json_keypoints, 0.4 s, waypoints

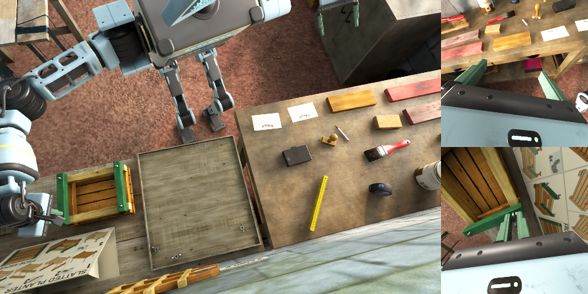R 472 -649 133, 0 1 -100, 91 -42 0, 12. L 255 520 183, 81 -11 -58, -39 -84 -39, 110. Base. Camera 730 -250 964, -28 17 -94, 44 90 3
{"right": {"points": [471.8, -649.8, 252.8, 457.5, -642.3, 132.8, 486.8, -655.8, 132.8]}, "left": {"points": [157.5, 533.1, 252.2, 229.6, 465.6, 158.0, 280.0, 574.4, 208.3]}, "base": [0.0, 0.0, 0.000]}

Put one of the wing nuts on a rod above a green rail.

{"right": {"points": [471.9, -649.6, 252.4, 462.8, -653.5, 132.3, 480.8, -644.5, 132.4]}, "left": {"points": [157.4, 533.2, 252.1, 229.4, 465.7, 157.8, 279.8, 574.5, 208.1]}, "base": [-0.2, -0.1, 0.000]}
